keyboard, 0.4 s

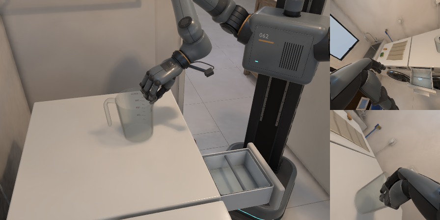R -36 514 803, -40 92 4, -70 -28 -65, 0, tips 17 37 123, 24 53 124, 6 50 124, -13 52 120. L 422 212 700, 0 100 0, 53 0 85, 96, tips 17 13 122, 29 -106 123, 6 -107 125, -18 -107 121. Camera 760, 0 57 82, 100 -1 0

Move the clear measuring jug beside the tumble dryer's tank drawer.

R> d1 f7 thumb -1 0 1 ring 0 -1 0
